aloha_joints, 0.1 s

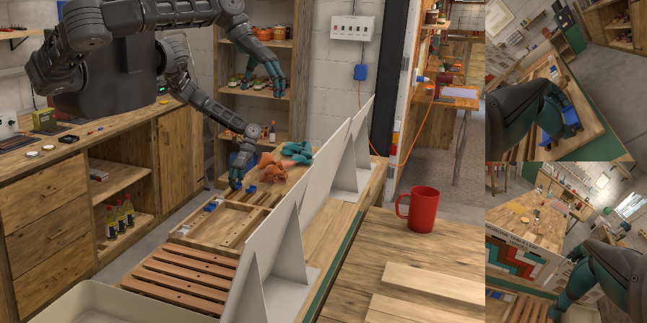R joints 121 17 -100 84 -95 77 -112, 592 9 590, 0 0 -100, 100 0 0, 96, tips 15 -12 123, 21 106 124, 4 106 125, -13 107 122. L joints -47 41 25 92 97 -75 -113, 179 472 54, 2 -9 -100, -20 97 -9, 42, tips 15 -19 124, 24 -75 125, 6 -76 125, -10 -40 61. Torso joints 603. Base. Camera 1283 -1053 866, -54 76 -35, 81 58 2
[-0.815, 0.721, 0.429, 1.609, 1.691, -1.306, -1.979, 0.44, 0.015, -0.019, 0.124, 0.024, -0.075, 0.125, 0.006, -0.076, 0.125, -0.010, -0.040, 0.061, 2.110, 0.294, -1.752, 1.471, -1.653, 1.350, -1.946, 1.00, 0.015, -0.012, 0.123, 0.021, 0.106, 0.124, 0.004, 0.106, 0.125, -0.013, 0.107, 0.122, 0.603, 0.000, 0.000, 0.000]

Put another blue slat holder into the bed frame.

[-0.817, 0.722, 0.431, 1.612, 1.692, -1.306, -1.977, 0.28, 0.016, -0.038, 0.120, 0.023, -0.065, 0.123, 0.006, -0.065, 0.122, -0.010, -0.040, 0.060, 2.110, 0.294, -1.752, 1.471, -1.653, 1.350, -1.946, 1.00, 0.015, -0.012, 0.123, 0.021, 0.106, 0.124, 0.004, 0.106, 0.125, -0.013, 0.107, 0.122, 0.603, 0.000, 0.000, 0.000]
